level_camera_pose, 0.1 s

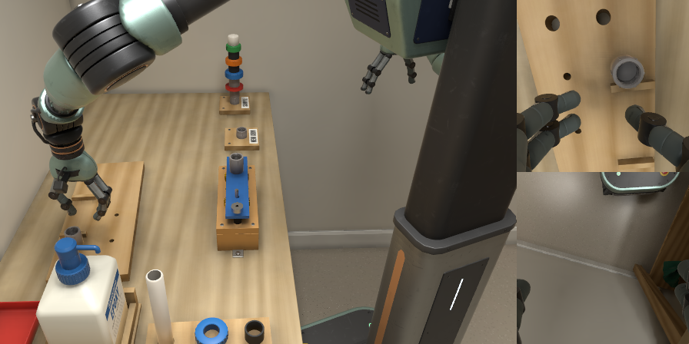R 367 563 1191, 0 100 0, -93 0 -38, 126, tips 0 -75 146, 12 74 147, -12 74 147. L -358 655 755, 0 100 0, -100 0 5, 39, tips 0 29 145, 12 -28 147, -12 -27 147. Base. Camera 751, 1 59 81, 100 -1 0
R592641548500600500407500462126t500500500i500500500m500500500 L411664439500600500400500505039t500500500i500500500m500500500 B500500500

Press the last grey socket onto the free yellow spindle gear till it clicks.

L405665432499600500400499506039t500499500
